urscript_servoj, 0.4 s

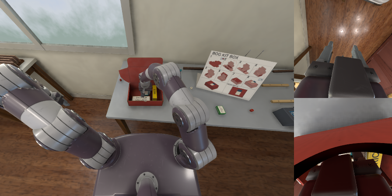R joints -26 41 25 74 -8 31 33, 517 14 23, 17 0 -99, 0 -100 0, 49. L joints 54 23 21 90 0 46 -140, 306 525 129, 0 0 -100, -100 -7 0, 63. Torso joints 705. Base. Head 0 57. Camera 13 3 718, 54 0 -84, 0 -100 0
servoj([-0.4507, 0.7223, 0.4333, 1.2898, -0.1441, 0.5482, 0.5679]) # right
rq_move(122) # right
servoj([0.9404, 0.3958, 0.3636, 1.5752, 0.0002, 0.8087, -2.4441]) # left
rq_move(85) # left
set_torso([0.705])
set_base([0.000, 0.000, 0.0000])
set_head([0.0012, 0.9946])

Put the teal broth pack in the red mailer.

servoj([-0.4509, 0.7248, 0.4323, 1.2877, -0.1444, 0.5501, 0.5681]) # right
rq_move(100) # right
servoj([0.9401, 0.3968, 0.3634, 1.5745, 0.0000, 0.8091, -2.4436]) # left
